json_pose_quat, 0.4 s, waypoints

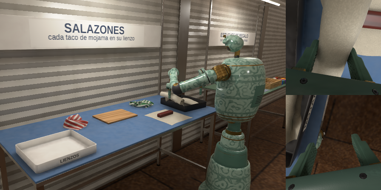R 490 -238 106, 0 0 -100, 52 -86 0, 64. L 487 214 139, 1 0 -100, 10 100 0, 50. Base. Camera -805 1794 643, 70 -67 -24, -68 -73 2
{"right": {"position": [0.490, -0.238, 0.106], "rotation": [0.002, 0.963, 0.269, -0.001], "gripper": 0.064}, "left": {"position": [0.487, 0.214, 0.139], "rotation": [0.003, 0.050, 0.999, 0.002], "gripper": 0.050}, "base": [0.000, 0.000, 0.000]}

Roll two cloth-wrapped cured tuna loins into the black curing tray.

{"right": {"rotation": [0.003, 0.964, 0.267, -0.003]}, "left": {"position": [0.495, 0.186, 0.139], "rotation": [0.003, 0.051, 0.999, 0.001], "gripper": 0.046}}
